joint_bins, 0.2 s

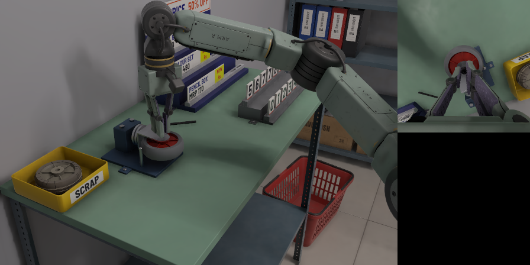R joints 68 107 -77 79 -75 105 -114, 728 -249 103, 1 1 -100, 78 62 1, 10. Torso joints 574. Base. Camera 563 602 559, 8 -87 -48, -100 -9 0

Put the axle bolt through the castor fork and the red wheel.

129 127 127 130 127 127 128 12 128 128 128 128
